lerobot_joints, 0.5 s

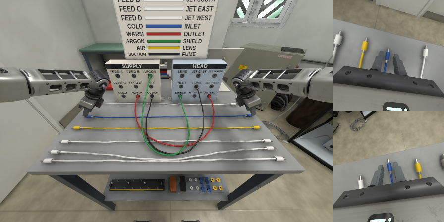R joints 99 38 -122 64 -104 84 -63, 559 -430 41, 1 -57 -82, -100 -2 0, 28. L joints 99 37 -120 69 -104 89 -56, 547 396 41, 0 58 -82, 100 1 0, 28. Torso joints 342. Base. Head 0 40. Camera 125 0 405, 76 0 -64, 0 -100 0
{"right_j1.pos": 99.0, "right_j2.pos": 37.7, "right_j3.pos": -121.8, "right_j4.pos": 63.8, "right_j5.pos": -103.8, "right_j6.pos": 84.4, "right_j7.pos": -62.8, "right_grip.pos": 26, "left_j1.pos": 99.0, "left_j2.pos": 36.7, "left_j3.pos": -119.9, "left_j4.pos": 69.2, "left_j5.pos": -104.3, "left_j6.pos": 88.7, "left_j7.pos": -56.0, "left_grip.pos": 26, "t1.pos": 342.0, "forward.pos": 0.0, "left.pos": 0.0, "turn_left.pos": 0.0, "pan.pos": 0.0, "tilt.pos": 40.1}

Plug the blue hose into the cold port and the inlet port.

{"right_j1.pos": 96.8, "right_j2.pos": 37.3, "right_j3.pos": -122.0, "right_j4.pos": 63.0, "right_j5.pos": -104.4, "right_j6.pos": 82.6, "right_j7.pos": -62.0, "right_grip.pos": 26, "left_j1.pos": 96.6, "left_j2.pos": 36.1, "left_j3.pos": -120.1, "left_j4.pos": 67.9, "left_j5.pos": -104.8, "left_j6.pos": 87.0, "left_j7.pos": -55.0, "left_grip.pos": 26, "t1.pos": 342.0, "forward.pos": -0.1, "left.pos": 0.0, "turn_left.pos": 0.0, "pan.pos": 0.1, "tilt.pos": 40.1}
